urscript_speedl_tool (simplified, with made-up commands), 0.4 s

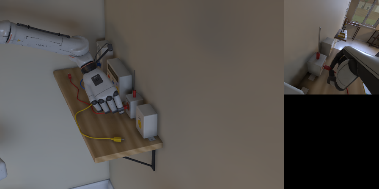R -77 1020 1550, 36 93 10, 36 -3 -93, 0, tips 22 53 155, 27 78 158, 9 64 90, -14 60 80, -31 59 72. Base. Camera 1050, 1 52 85, 100 -1 0

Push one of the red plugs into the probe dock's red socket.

speedl(in_tool([0.019, 0.001, 0.006, 0.00, 0.00, 0.00]), a=5)
rq_move(254)
set_thumb([0.000, 0.000, 0.000])
set_index([0.000, 0.000, 0.000])
set_middle([0.000, 0.000, 0.000])
set_ring([0.000, 0.003, 0.000])
set_little([0.000, 0.000, 0.000])
set_base([0.000, 0.000, 0.000])
